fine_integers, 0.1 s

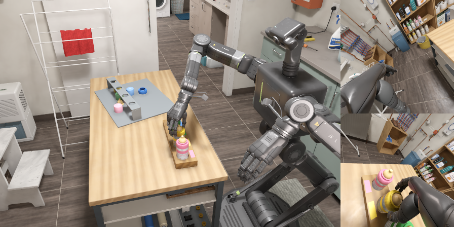R 472 -102 125, 0 0 -100, 77 64 0, 62, tips 15 8 124, 24 86 126, 7 85 125, -10 40 66, -22 39 60. L 350 397 316, 0 0 -100, -97 -25 0, 96, tips 15 12 123, 21 -106 124, 4 -106 125, -13 -107 122, -28 -104 102. Base. Camera 738 960 950, -17 -81 -55, -98 22 -2
47203,-10184,12494,13236,28438,16,6242,1531,812,12441,2383,8594,12551,667,8514,12531,-971,4001,6598,-2162,3863,5989,34966,39683,31638,-24789,19296,-43,9600,1509,1200,12309,2107,-10566,12423,400,-10620,12530,-1251,-10690,12154,-2811,-10438,10221,0,0,0

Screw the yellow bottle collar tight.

47206,-10183,12502,13244,28436,25,5447,1530,1147,12441,2383,8094,12551,667,8014,12531,-974,3991,6597,-2144,3859,5988,34950,39697,31644,-24784,19294,-50,9600,1509,1200,12309,2107,-10565,12424,400,-10619,12530,-1252,-10691,12154,-2811,-10438,10222,4,11,1
